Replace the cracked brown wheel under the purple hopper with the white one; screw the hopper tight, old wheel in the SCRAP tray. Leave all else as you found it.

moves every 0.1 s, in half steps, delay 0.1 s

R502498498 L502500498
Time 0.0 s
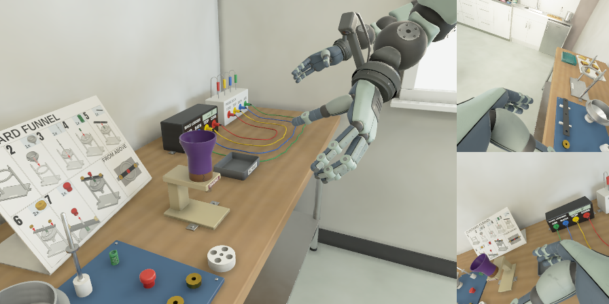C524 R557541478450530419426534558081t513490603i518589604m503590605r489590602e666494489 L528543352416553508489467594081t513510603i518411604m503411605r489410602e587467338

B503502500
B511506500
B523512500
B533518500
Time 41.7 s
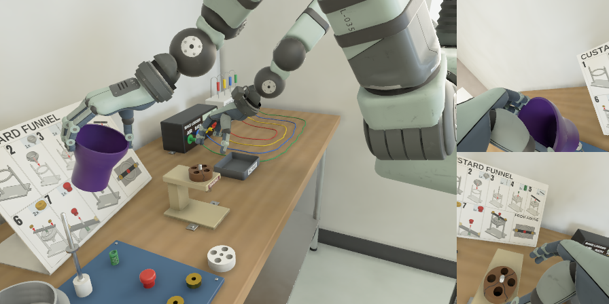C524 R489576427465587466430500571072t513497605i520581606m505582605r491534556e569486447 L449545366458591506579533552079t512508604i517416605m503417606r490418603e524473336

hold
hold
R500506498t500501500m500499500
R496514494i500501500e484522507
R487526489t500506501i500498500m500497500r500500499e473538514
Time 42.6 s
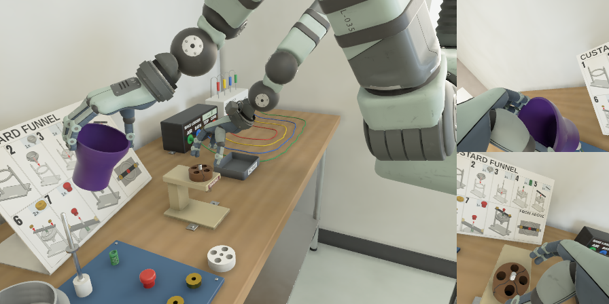C524 R484585423465587466430500571068t513500605i520582605m505580605r492534555e561499450 L449545366458591506579533552079t512508604i517416605m503417606r490418603e524473336

R493524490t500503500i500497500m500498500e482534503
R498514494t500496499i500500499m500502500r500500501e488524505
R500508498t500497500e493518508
Re496510506
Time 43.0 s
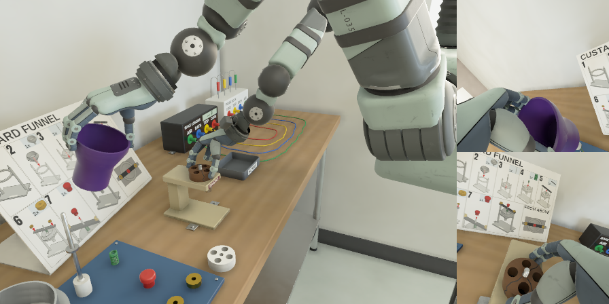C524 R482590421465587466430500571064t513502604i520578605m505578605r491534555e558504451 L449545366458591506579533552079t512508604i517416605m503417606r490418603e524473336

hold
hold
Rt500501500i500497500m500498500 Lt499476503i499512502m501508501r501504500
Rt500505500i500494500m500495500
Rt500508500i500494500m500491500
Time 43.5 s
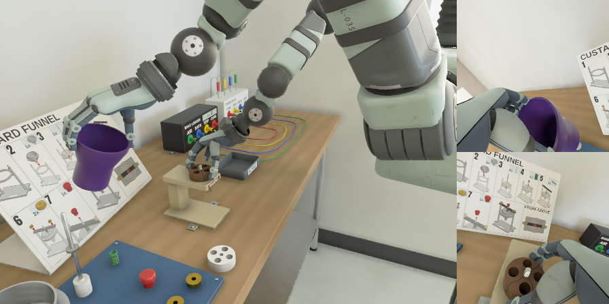C524 R482590421465587466430500571065t513500605i520577605m505578605r492534556e558504451 L450545366458591506579533552079t512508604i517416605m503417606r490418602e524473336

Rt500510500i500494500m500495500
Rt500504500i500494500m500495500
Ri500498500m500499500
Rt501510500i500495500m500495499r500500498
Rt501518499i499492500m500492499
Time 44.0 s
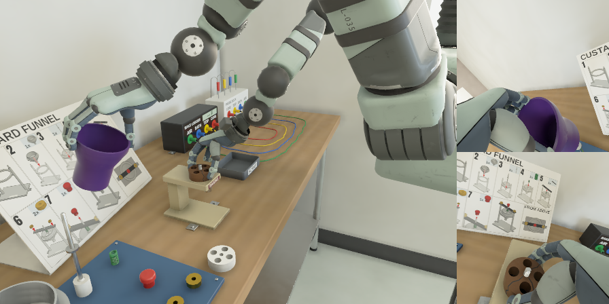C524 R482590421465587466430500571053t513505605i520571605m506571605r492534555e558504451 L450545366458591506579533552079t512508604i517416605m503417606r490418602e524473336

Rt501521498i499490500m499491499r500500497
R504490500t501522497i499489499m499490498
R502482502r500500498
R502470502r500500498
R504460502m500490499r500500498
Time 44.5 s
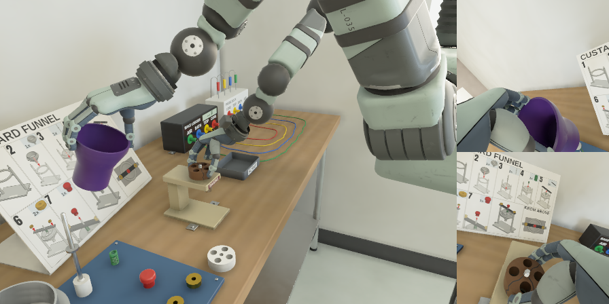C524 R482589421465587466430500571051t512507605i520570605m505570605r492534552e559503451 L449545366458591506579533552079t512508604i517416605m503417606r490418602e524473336

R504460500
R502466500r500500498
R502478500
hold
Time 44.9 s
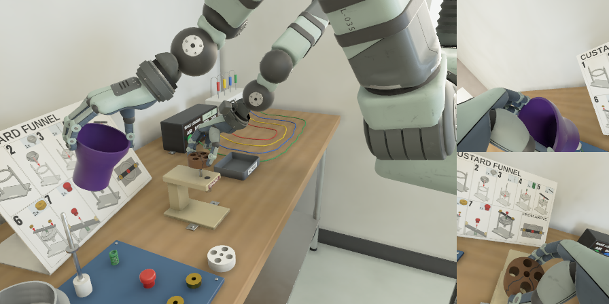C524 R482580421465587466430500571051t512507605i520570605m505570605r492534550e562498452 L450545366458591506579533552079t512508604i517416605m503417606r490418602e524473336

R504496500r500501498
hold
hold
Lr500505501
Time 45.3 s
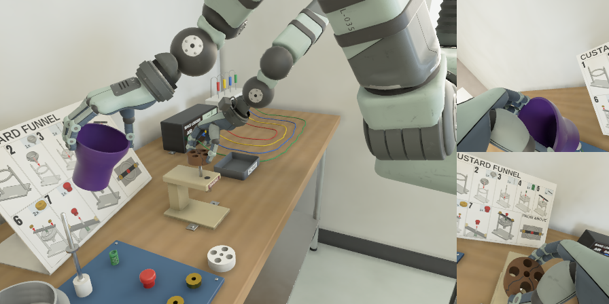C524 R482580421465587466430500571051t512507605i520570605m505570605r492535547e562498452 L449545366458591506579533552079t512508604i517416605m503417606r490418602e524473336

Rr500501499
hold
R504498502
R504498504
hold
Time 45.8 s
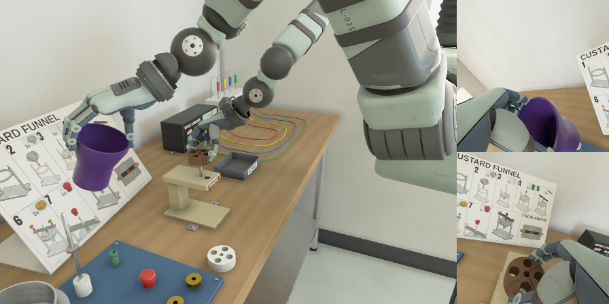C524 R482580422465587466430500571051t512507605i520570605m505570605r492536547e562498452 L449545366458591506579533552079t512508604i517416605m503417606r489418603e524473336

hold
hold
R507496512500504500500
R514492525500506500500
R521488549500510500500
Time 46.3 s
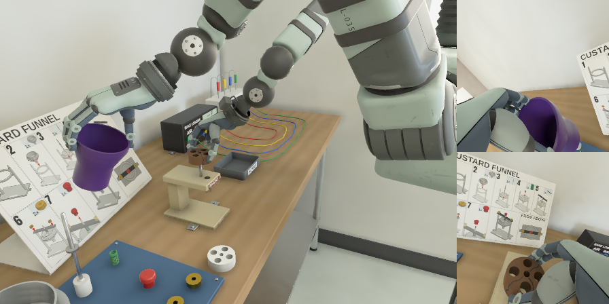C524 R483580423465587466431500572051t512507605i520570605m505570605r492536547e562497452 L449545366458591506579533552079t512508604i517416605m503417606r489418603e524473336

R528484570500514498500
R533486586502518498500
R536490592502520500500
R538504594500520500500
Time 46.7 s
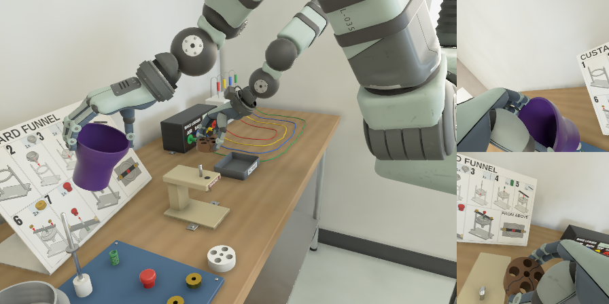C524 R488577437462588470439500579051t512507605i520570605m505570605r492536547e567494460 L450545366458591506579533552079t512508604i517416605m503417606r489418603e524473336

R535522588500520500500
R533544584500522500500
R531560578500522500500e496538538
R529570574502522500500e492548539
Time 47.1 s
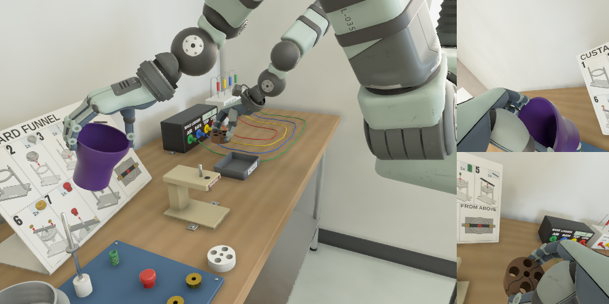C524 R495584460458588478454500589051t512507605i520570605m505570605r492536547e571497471 L450545366458591506579533552079t512508604i517416605m503417606r489418603e524473336

R529572574502522500500e490550533
R528572572500520502500e494548530
R528568568498520502500
R523552553500516502500
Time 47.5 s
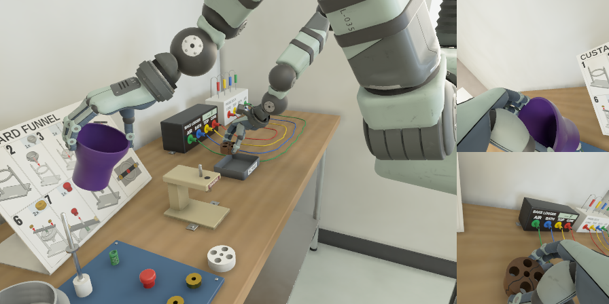C524 R500598474455588484467500594051t512507605i520570605m505570605r492536547e570505477 L449545366458591506579533552079t512508604i517416605m503417606r489418603e524473336

R518538539500512502500
R509522521
R504508508500502500500
hold
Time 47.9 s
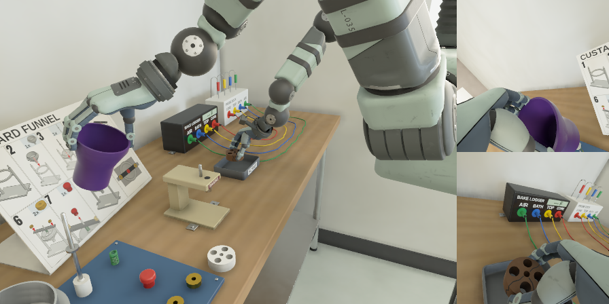C524 R503607483452587488475500597051t512507605i520570605m505570605r492536547e570512480 L450545366458591506579533552079t512508604i517416605m503417606r489418603e525473336

hold
hold
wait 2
R502496500
hold
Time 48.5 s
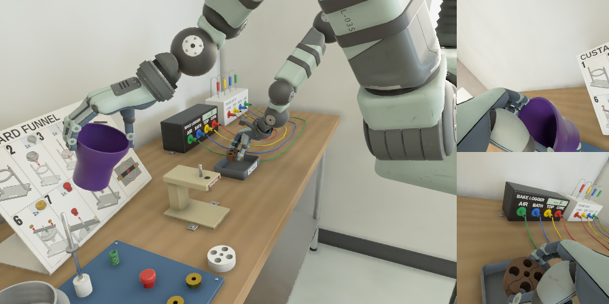C524 R503607483453587488476500597051t512507605i520570605m505570605r492536547e570512480 L450545366458591506579533552079t512508604i517416605m503417606r489418603e524473336

hold
hold
R502506498
R502514498
R502524498
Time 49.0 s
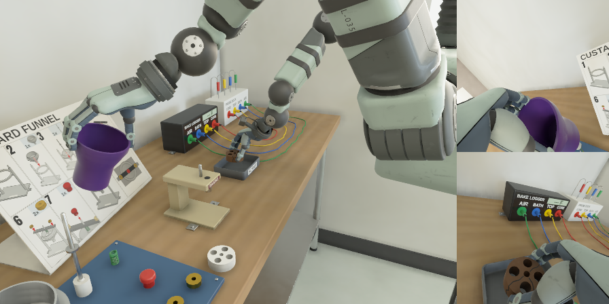C524 R503608483453587488476500597051t512507605i520570605m505570605r492536547e569512480 L450545366458591506579533552079t512508604i517416605m503417606r489418603e524473336

R502532498
R502538498
R502534500
R504524500
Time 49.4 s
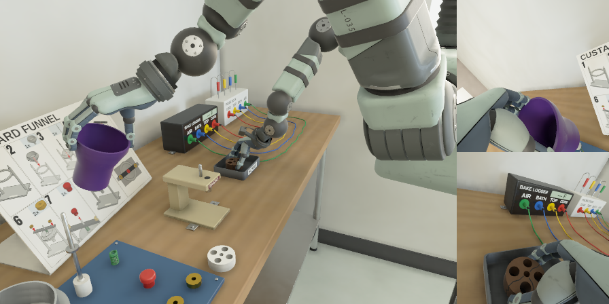C524 R503617483453587488476500597051t512507605i520570605m505570605r492536547e567519480 L449545366458591506579533552079t512508604i517416605m503417606r489418603e524473336

R504514500
R504508500
Rt501516499i499492499m501493499
Rt500505500i499497500m500498500 Lt499477503i500512502m500509500r501504500
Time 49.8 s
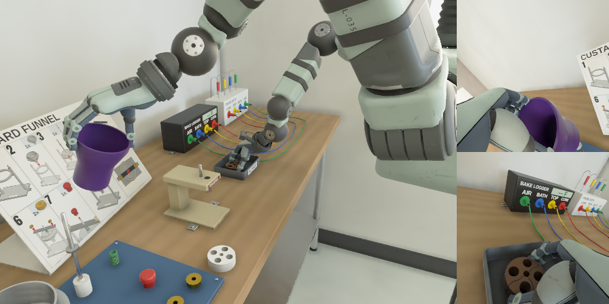C524 R503618483452587489476499597051t513507605i520570605m505570605r492536547e566521480 L450545366458591506579533552079t512508604i517416605m503417606r489418603e524473336

Rt499500500i500501500m499500500
Rt499500500m499501500
Rt499500500i500501500m499502501
Ri500501500 Li499511502m500508500r501505501
Rt500498500i500503500m499505501
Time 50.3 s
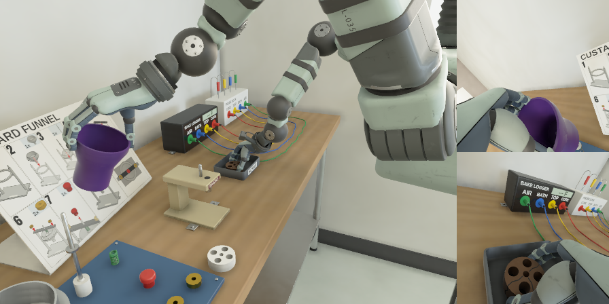C524 R503618483452587489476499597054t512504605i520571605m505570604r492536547e566521479 L450545366458591506579533552079t512508604i518416605m503417606r490418602e524473336

Rt500496500i500506500m499508501r500499502
Rm500509501r500498505
Rt500499500m500510501r500498505
Rt500501500m499509501r500499505
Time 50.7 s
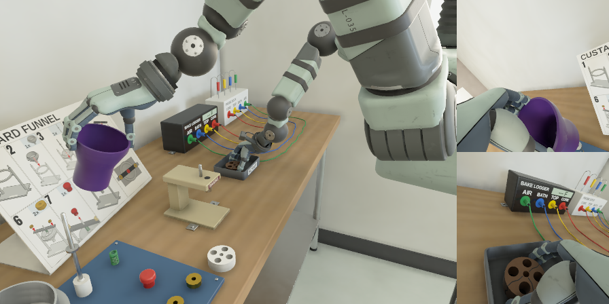C524 R503618483452587489476499597063t512500605i520577605m506575604r492534551e566521479 L450545366458591506579533552079t512508604i518416605m503417606r490418603e524473336

Rm499508501r500500504
Rr500500503
hold
Rm498505501r500500501
hold
R504498500m498504501
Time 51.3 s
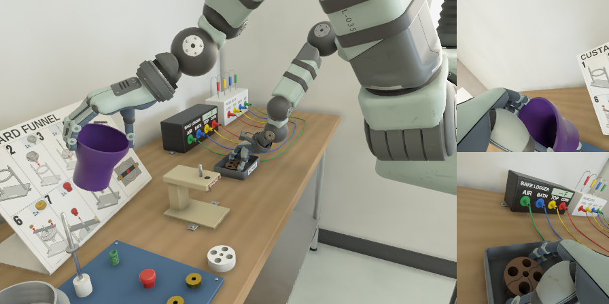C524 R503618483452587489476499597064t512502605i520577605m506579605r492534555e566521479 L450545366458591506579533552079t512508604i518416605m503417606r490418603e524473336

R504488500m498503501
R502468494498498500500
R501448484500496500500m500497500
R502438464500492498500m501495499 Lt501477503i498511502m501508500r501504500
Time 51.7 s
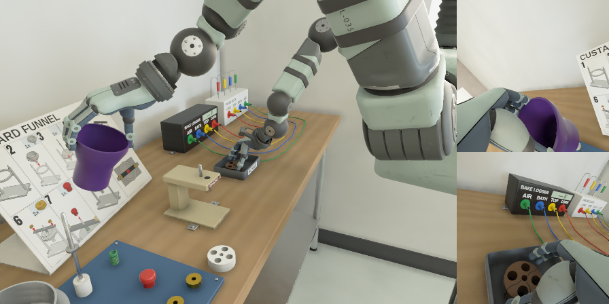C524 R503613482452587488475500597065t512502605i520577605m504582606r492534555e567518479 L449545366458591506579533552079t512508604i518416605m503417606r490418603e524473336

R501434446500488498500
R500434428500484498500
R497436416502480498500
R497438414502480498500
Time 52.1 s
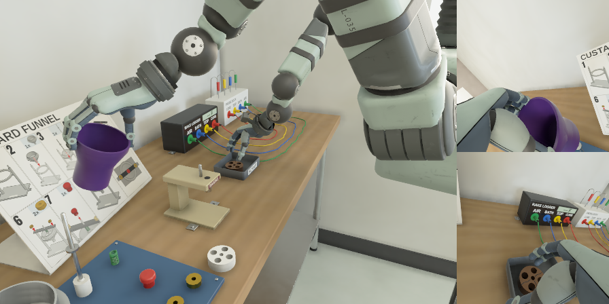C524 R503598466456588483463500593063t512502605i520577605m505577605r492534555e568504473 L450545366458591506579533552079t513508604i517416605m503417606r490418602e524473336

R499436412500480498500 Lt499477503i499512502r501505501
R499436412500480498500
R499436412500480500500t500498500i500502500m500502500e506464466
R498442410500478500500t500495500i500505500m500505500
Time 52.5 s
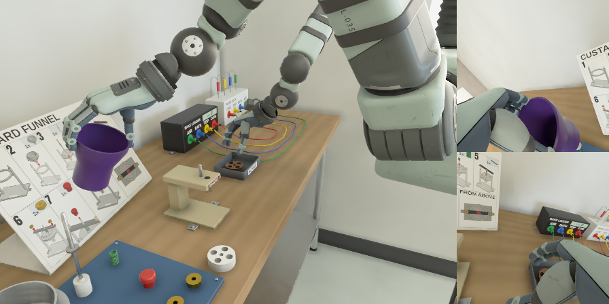C524 R502584446460589477449500586064t512501605i520577605m505578605r492534555e570494464 L450545366458591506579533552079t513508604i517416605m503417606r490418603e524473336

R498452410500478500500
R496464406498480500500
R496478400498480500500
R498496402500480500500
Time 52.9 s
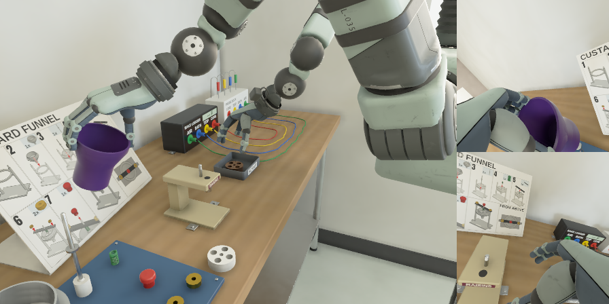C524 R501576428464589471438500578073t512497605i520582605m505582605r492534555e570490457 L450545366458591506579533552079t513508604i517416605m503417606r490418603e524473336

R498512402500480500500
R496534410498480502500
R497554420496480502500e458554475 Lt498477503r501504500
R498570430496480502500e448584497
